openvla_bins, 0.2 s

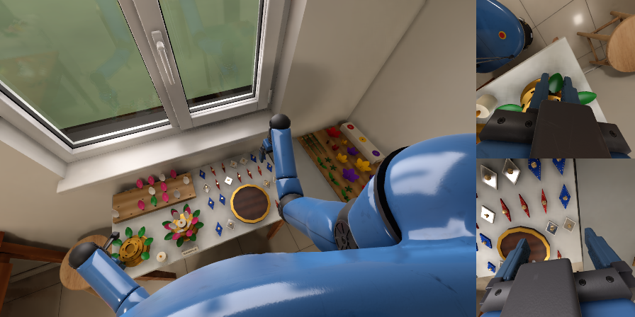R 160 -10 898, 0 56 83, 94 -27 18, 94. L -489 445 759, -2 63 78, -94 -29 20, 24. Base. Camera 1705, 0 -56 -83

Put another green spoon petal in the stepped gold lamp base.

128 128 128 128 128 128 255 128 128 128 128 128 128 101 128 128 128
